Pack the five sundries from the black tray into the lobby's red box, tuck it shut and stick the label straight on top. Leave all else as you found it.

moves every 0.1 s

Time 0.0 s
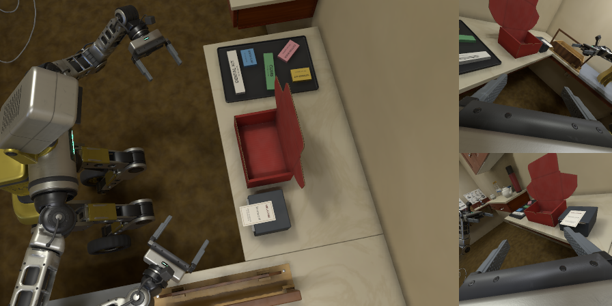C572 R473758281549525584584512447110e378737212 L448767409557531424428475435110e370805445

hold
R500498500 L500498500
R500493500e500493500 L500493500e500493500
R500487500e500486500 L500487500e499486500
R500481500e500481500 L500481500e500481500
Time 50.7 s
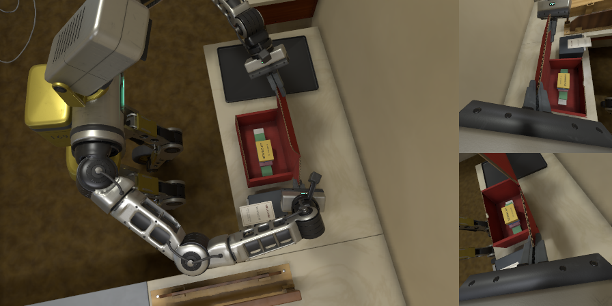C572 R549763315503577564600499497002e479734263 L538737371547562437414549484002e470710464

L496504500505500475500
L496504500505500475500
L496505499505499475500
L496505499505499475500
L497504500505500476500
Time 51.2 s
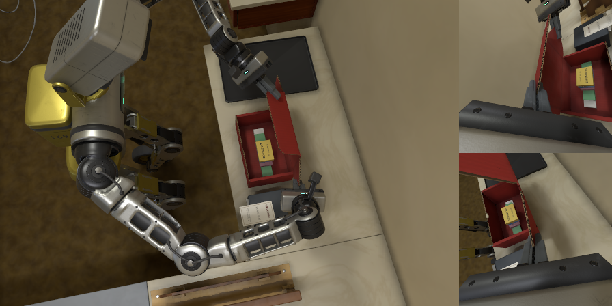C572 R550763315503577564600499497002e479734263 L535739370571539441446583489002e466720468

L499503500504500481500e496522501
L499502499503500486500e496525499
L499501498503500488500e492545495
L498500497502500489500e486564487
L499501498502500489500e479575478
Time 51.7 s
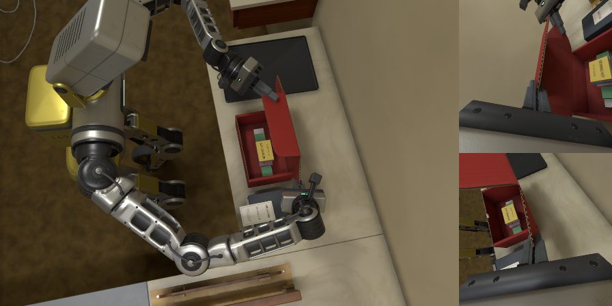C572 R549763315503576564600499497002e479734263 L534741370578523443468595494002e461741466

L500502499502501487500e471579467
L500503500502501486500e466572460
L500503500502500486500e467557460
L500503500502500485500e469542464
L500504500503500480500e468534468
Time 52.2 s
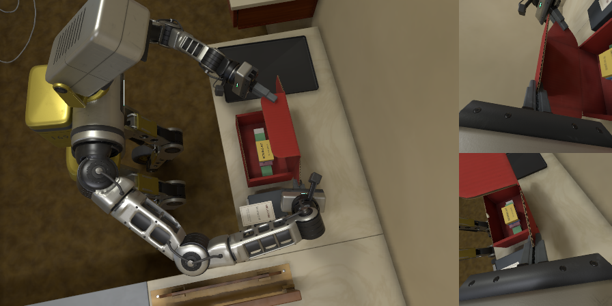C572 R549763315503577564600499497002e479734263 L534743370582506443492600499002e445774448

L499505500504499476500e470525476
L500505499505499474500e477515486
L501504499505500474500e487506495
L501505499505500475500
L501505499504499476500
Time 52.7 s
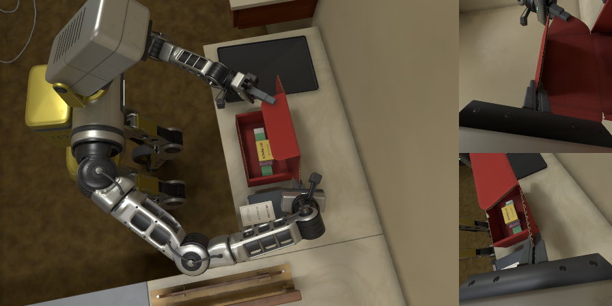C572 R549763315503576564600499497002e479734263 L534746370577473442537593507002e435781443

L501504500504500479500
L500502500503500484500e510494507
L500500500502500491500
L500498500500500499500
L500497500498500507500
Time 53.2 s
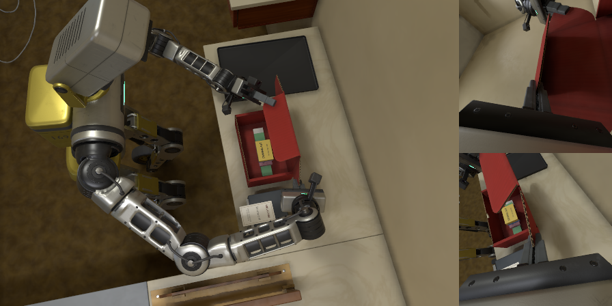C572 R549763315502576565600499497002e479734263 L535748370570460441556582511002e438779445

L500497500497500514500
L499496500495500520500
L499495499494499524500e485517464
L498494499495499525500e486519448
L499493499495500525500e495513447
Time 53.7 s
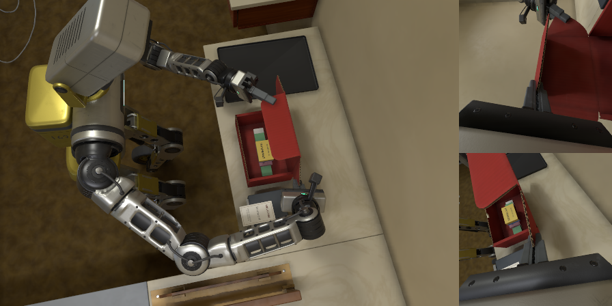C572 R549763315502576565600500497002e479734263 L534745370581486443520598505002e432785432

L500494500494500525500
R500499501500500500536 L501494500494499525500
L501493500494499526500
R500500500 L502494500495499524500
L502495500496499519500
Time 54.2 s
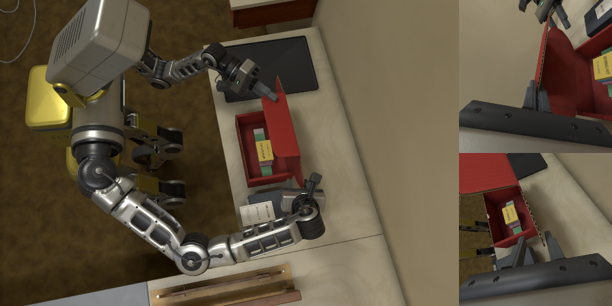C572 R549763315502576565600500497038e479734263 L534742370580517443476597496002e442783416

L501496500497500514500
L501498500499500507500e509494493
hold
L500500500500500500500
hold
